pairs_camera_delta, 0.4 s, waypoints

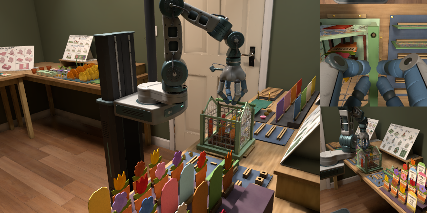R 315 -26 1185, 5 95 32, 99 -9 12, 18, tips 0 -18 155, 18 0 155, 0 18 155, -18 0 156. Base. Camera 552, -4 -95 -32

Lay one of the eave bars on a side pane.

position x=+0 y=+5 z=+2 grip=-15 thumb thumb_x=+0 thumb_y=+22 thumb_z=-13 index index_x=-33 index_y=-1 index_z=-23 middle middle_x=+0 middle_y=-34 middle_z=-24 ring ring_x=+35 ring_y=-1 ring_z=-26 | base forward=+0 left=+0 turn_left=+0.0
